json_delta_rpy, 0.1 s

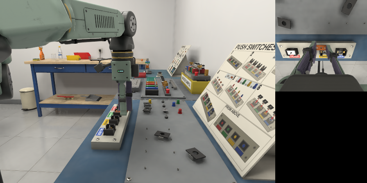R 604 -29 60, 1 0 -100, -27 -96 0, 29. Base. Camera 541 -551 246, 19 95 -25, 98 -20 0

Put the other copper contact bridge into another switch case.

{"arm": {"position": {"x": -8.8, "y": -1.2, "z": -1.6}, "grip": 0.14}}
